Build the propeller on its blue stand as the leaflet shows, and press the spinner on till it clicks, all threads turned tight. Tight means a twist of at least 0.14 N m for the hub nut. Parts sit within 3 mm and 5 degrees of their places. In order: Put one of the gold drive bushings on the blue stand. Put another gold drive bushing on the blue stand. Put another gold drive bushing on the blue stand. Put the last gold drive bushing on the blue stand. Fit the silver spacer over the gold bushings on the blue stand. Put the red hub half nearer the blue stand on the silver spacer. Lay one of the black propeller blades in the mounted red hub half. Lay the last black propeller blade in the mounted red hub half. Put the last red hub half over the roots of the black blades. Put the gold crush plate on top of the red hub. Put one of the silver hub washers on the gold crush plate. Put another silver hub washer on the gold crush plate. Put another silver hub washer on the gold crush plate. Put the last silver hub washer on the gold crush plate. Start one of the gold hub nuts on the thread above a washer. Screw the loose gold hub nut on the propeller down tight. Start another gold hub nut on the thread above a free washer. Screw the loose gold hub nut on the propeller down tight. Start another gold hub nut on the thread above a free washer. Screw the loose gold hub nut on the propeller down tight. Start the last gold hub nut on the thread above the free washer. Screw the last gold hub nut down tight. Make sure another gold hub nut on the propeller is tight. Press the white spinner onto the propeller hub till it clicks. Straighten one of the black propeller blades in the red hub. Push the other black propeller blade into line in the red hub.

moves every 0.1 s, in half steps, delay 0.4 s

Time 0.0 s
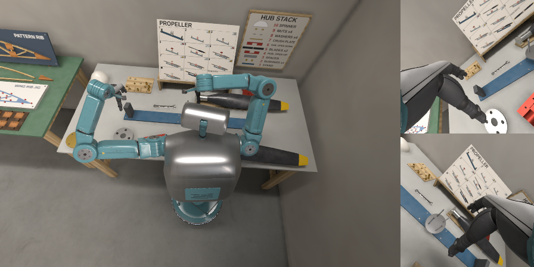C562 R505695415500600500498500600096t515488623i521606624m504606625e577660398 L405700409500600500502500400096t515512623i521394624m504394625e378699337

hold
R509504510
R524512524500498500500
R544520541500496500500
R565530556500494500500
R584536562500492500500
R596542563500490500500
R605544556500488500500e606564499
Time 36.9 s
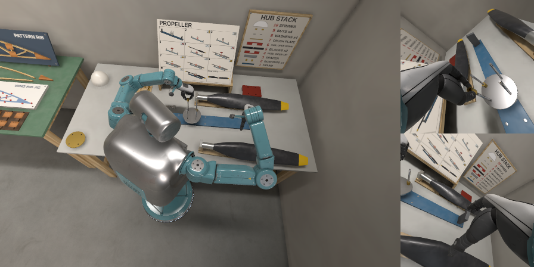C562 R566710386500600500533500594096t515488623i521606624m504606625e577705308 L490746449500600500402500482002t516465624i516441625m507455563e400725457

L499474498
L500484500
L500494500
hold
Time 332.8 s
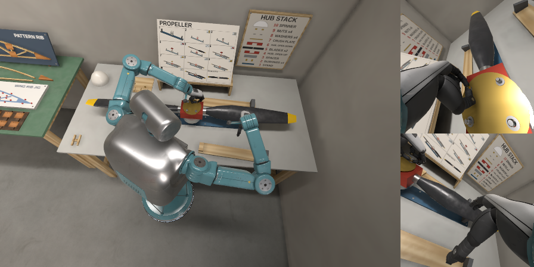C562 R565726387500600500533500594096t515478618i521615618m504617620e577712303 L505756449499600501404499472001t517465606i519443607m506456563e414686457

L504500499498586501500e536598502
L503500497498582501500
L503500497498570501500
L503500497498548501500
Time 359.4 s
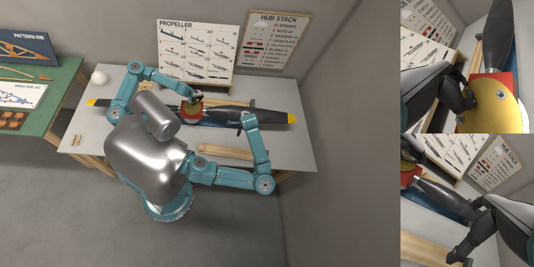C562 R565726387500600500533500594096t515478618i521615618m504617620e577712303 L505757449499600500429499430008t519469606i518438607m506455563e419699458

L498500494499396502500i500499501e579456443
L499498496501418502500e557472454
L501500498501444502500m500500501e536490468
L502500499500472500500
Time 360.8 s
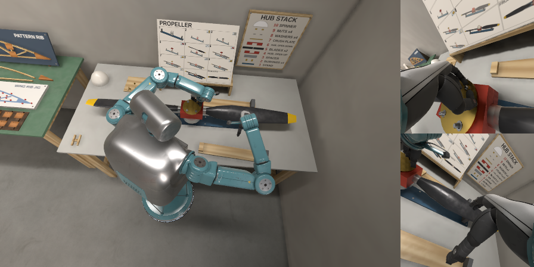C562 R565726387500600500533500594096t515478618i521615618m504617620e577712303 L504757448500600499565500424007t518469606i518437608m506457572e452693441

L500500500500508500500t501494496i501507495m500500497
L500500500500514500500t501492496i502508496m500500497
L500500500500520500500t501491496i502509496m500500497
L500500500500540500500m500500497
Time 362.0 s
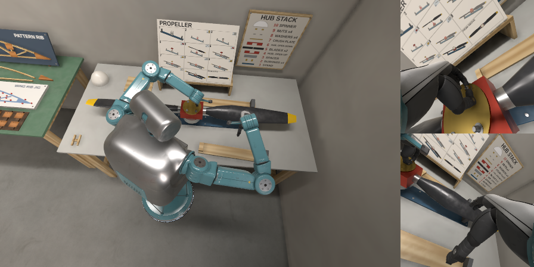C562 R565726387500600500533500594096t515478618i521615618m504617620e577712303 L504757449500600500498500400002t518466606i519441608m506457567e439688449

Re500498500 L504502499498588501500m500499499e454496508
L504502499498580501500
L504502499500574500500
L504502499499570498500
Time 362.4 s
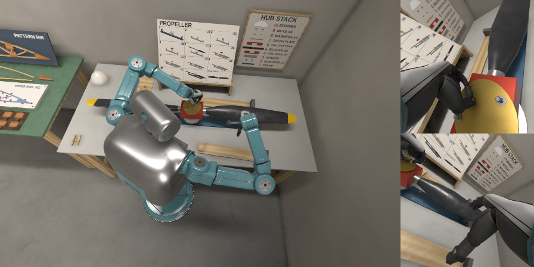C562 R565726387500600500533500594096t515478618i521615618m504617620e577712303 L504757449499600501425500434002t518466606i519441608m506456564e420687456

L504500499500570500500e497556511
L504500499500576500500e510586512
L503500497500584500500e526600505
L503502497498584501500
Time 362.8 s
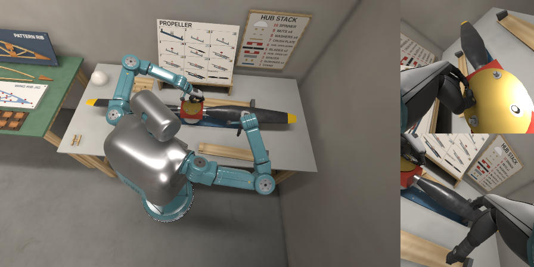C562 R565726387500600500533500594096t515478618i521615618m504617620e577712303 L505757449499600501401499489003t518467606i519441608m506456563e412688457

L503502497498574501500
L503500495500556500500
L501500498501530502500
hold
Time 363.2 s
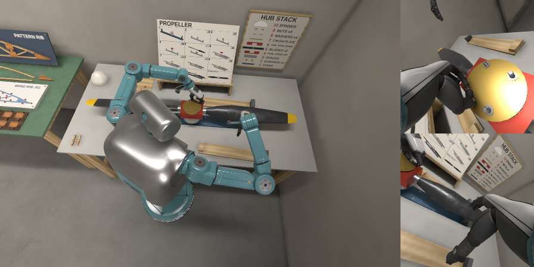C562 R565726387500600500533500594096t515478618i521615618m504617620e577712303 L505757449500600501410500544003t519467607i519442608m506456563e414704459

L501502498499502502500
hold
hold
L501502498501498502500t500494497i501506497
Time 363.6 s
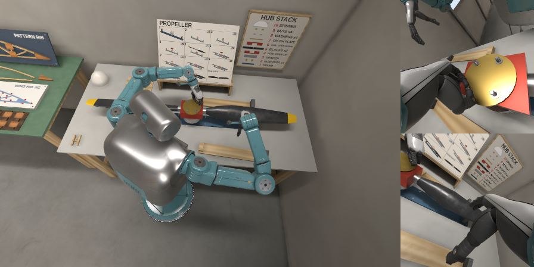C562 R565726387500600500533500594096t515478618i521615618m504617620e577712303 L506757449501600500435501576003t519467607i519442608m506456563e422709457

L501502498501496502500t500499499i500501499
L501502498501494502500t500501500i500499500
L501500498501492502500t500502500i500498500
L499500498501486502500t500503500i500497500
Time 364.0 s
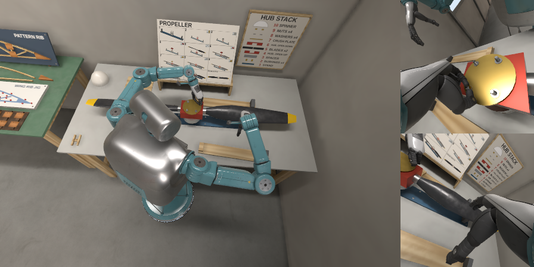C562 R565726387500600500533500594096t515478618i521615618m504617620e577712303 L506757449501600499435501576003t519467606i519442608m506456563e423709457

L499500498501476502500t500503500i500497500
L498500501501454502500
L499500502500436500500
L497500503500426500500t499499500i499499500m500501504e456458507
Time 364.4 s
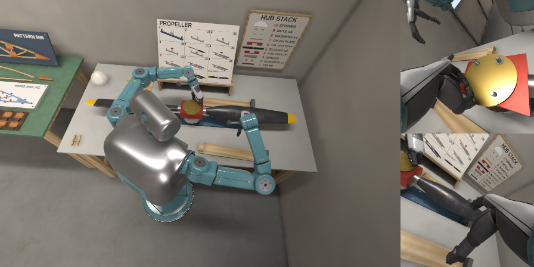C562 R565726387500600500533500594096t515478618i521615618m504617620e577712303 L506757449501600500432501574005t519468607i519441608m506456563e422709457

L499500502500420500500m500501505
L498500501500420500500i499499500m500500506
L498500499500422500500m500500505e499456496
L498500501500424500500
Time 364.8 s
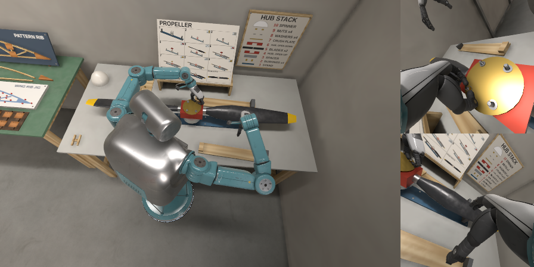C562 R565726387500600500533500594096t515478618i521615618m504617620e577712303 L506757449500600500413500548009t519471607i519438608m506456563e415707459

L498500501499420498500e521474494
L498500501499408498500
L500500500500398500500
L500500500500390500500m500500501e582494480
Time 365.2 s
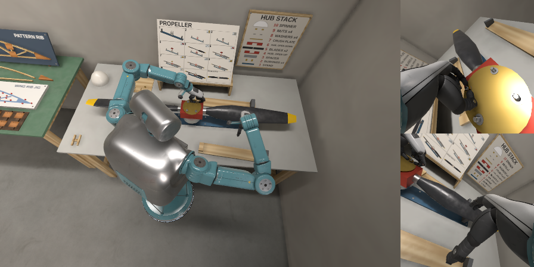C562 R565726387500600500533500594096t515478618i521615618m504617620e577712303 L505757449499600501400499492008t518470607i518437608m506456570e411696459

L499500498500388500500
L499500496502386499500m500500501e594504465
L499500496501386502500m500500502
L499500496501386502500e589516454
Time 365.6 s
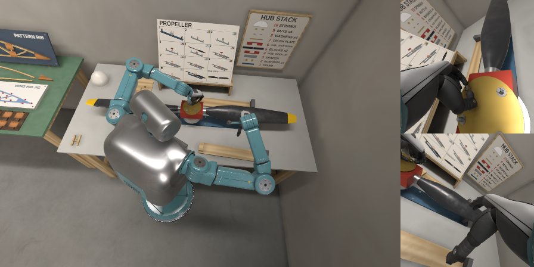C562 R565726387500600500533500594096t515478618i521615618m504617620e577712303 L505757449500600500426500433008t518470607i518437608m506457571e419693457

L498502494499392502500t499499500e581496449
L498502494499412502500e563482452
L501500496500438500500e545480461
L499500498500468500500
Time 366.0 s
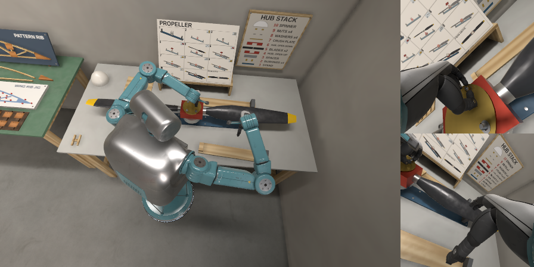C562 R565726387500600500533500594096t515478618i521615618m504617620e577712303 L504757449501600500500500400008t518470607i518437608m506457572e438694451

hold
L500500500
hold
Lt500497500i500503500m500500501
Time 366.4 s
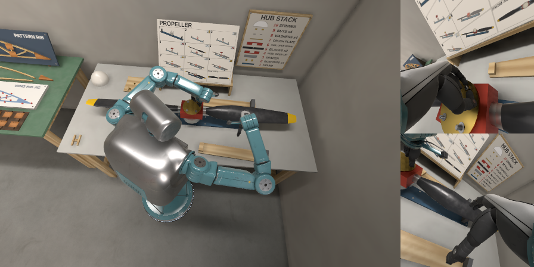C562 R565726387500600500533500594096t515478618i521615618m504617620e577712303 L504757448500600500561500421007t517469607i518437608m506457574e451692441

Lt500495500i500505500
hold
L502500499500502500500t500498500i500505500
L502500499500504500500t500500499i500502499
L500500500500508500500t501496497i501505497m500500497
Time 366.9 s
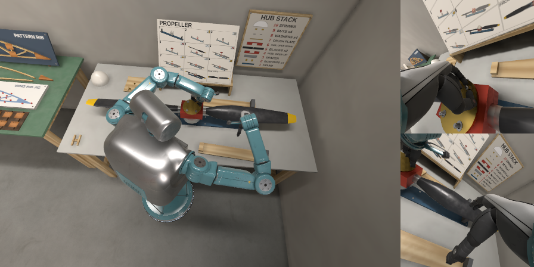C562 R565726387500600500533500594096t515478618i521615618m504617620e577712303 L504757448500600500564500424006t517469607i518438608m506457574e452691440

L500500500500510500500t501493495i502508495
L500500500500516500500m500500497
L500500500500526500500t501491496i502510495m500500497
L502500501500546500500m500500497
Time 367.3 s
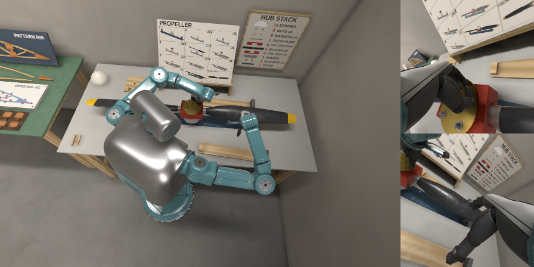C562 R565726387500600500533500594096t515478618i521615618m504617620e577712303 L504757448500600500563500423002t517466607i518441609m506457574e452691440

L502500501500568500500m500500497
L503500503500590500500m500500497e441474532
L503500503500604500500
L503500503500612500500m500500497e412484541
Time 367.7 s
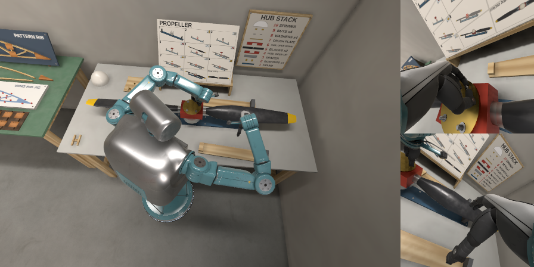C562 R565726387500600500533500594096t515478618i521615618m504617620e577712303 L504757448500600500555500417002t518466606i519441608m507457571e450690442

L505500503498612501500
L504500501498612501500m500500497e410504534
L504500501499610498500
L504500501499598498500e440500516
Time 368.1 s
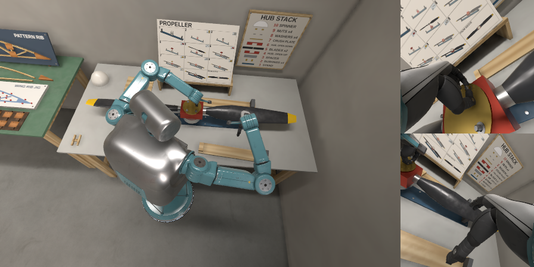C562 R565725387500600500533500594096t515478618i521615618m504617620e577712303 L504757449500600500503500400002t517466607i519441608m507457567e438686449

L504500499498586501500m500499499
L504500499500580500500e478500504
L504500499500574500500
L504500499500568500500e489546512
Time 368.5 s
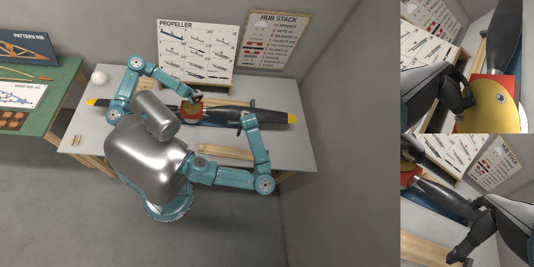C562 R565726387500600500533500594096t515478618i521615618m504617620e577712303 L505757449499600500421500438002t517467607i519442608m507457564e419686456

L506500498500570500500e496580516
L506500498500578500500e512598511
L504500499500586500500e534592502
L503500497500582500500
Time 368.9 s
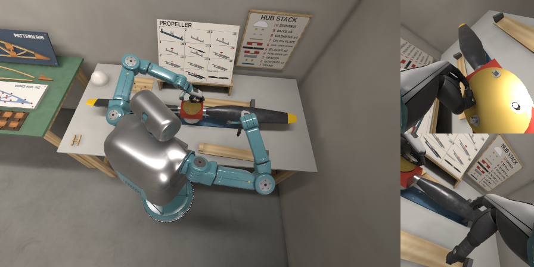C562 R565725387500600500533500594096t515478618i521615618m504617620e577712303 L505757449499600500400499494003t518467607i519442608m507456563e413687457

L503500495498570501500
L501500496498550501500
Lt501489495m500499500
L501500498501506502500
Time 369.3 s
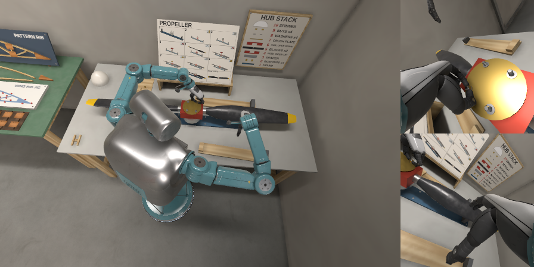C562 R565726387500600500533500594096t515478618i521615618m504617620e577712303 L506757449500600501412500548003t518467607i519442608m507456563e415705459

hold
hold
L501502498501498502500t500494497i500504498
L501502498502496501500t499500500i500501500
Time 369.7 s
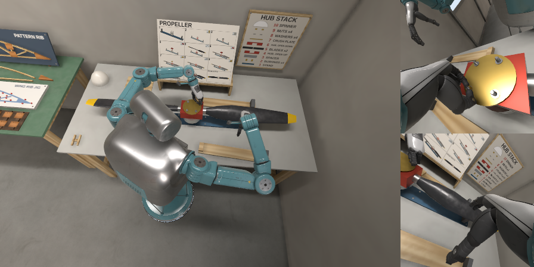C562 R565726387500600500533500594096t515478618i521615618m504617620e577712303 L506757449501600499435501576002t518467607i519443607m507456563e422709457

L502502499502494501500t500501500i500499500
L500500500501490502500t500502500i500498500
L499502498501486502500t500503501i500497500
L499502498501476502500t500503501i500497500
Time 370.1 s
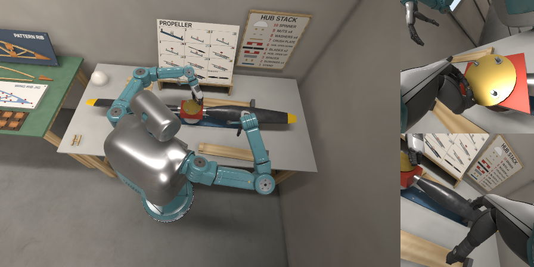C562 R565726387500600500533500594096t515478618i521615618m504617620e577712303 L506757449501600499435501576003t518467607i519443607m507455563e423709457

L498500501501456502500t500503500
L499502502500436500500t500502499e452470508
L497502503500426500500i500499500e458452506
L496500501500424500500
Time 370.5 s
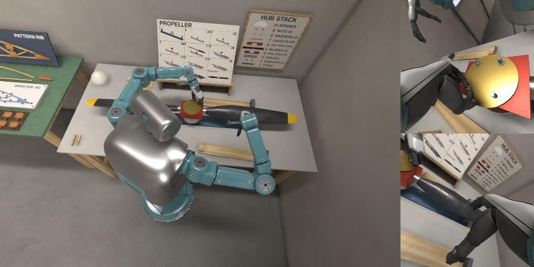C562 R565726387500600500533500594096t515478618i521615618m504617620e577712303 L506757449501600500431500572005t518469608i519442608m507455563e421709458

L498500501500422500500t500499500i500498500m500501503
L498500501500422500500t500498500m500501504e493472498
L498500499499422498500t500498500i499498500
L498500501499418498500m500500503
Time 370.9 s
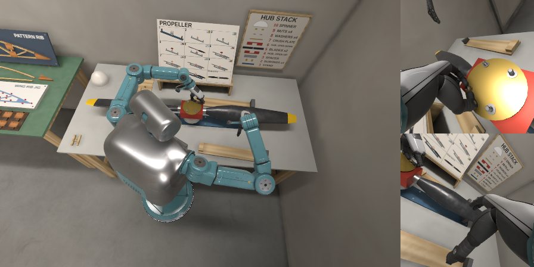C562 R565726387500600500533500594096t515478618i521615618m504617620e577712303 L506757449500600501407499536010t518472607i519439608m507455563e413703459

L501500502500408500500t500499500
L500500500500396500500
L499498498500390500500
L499500498502388499500e592498472
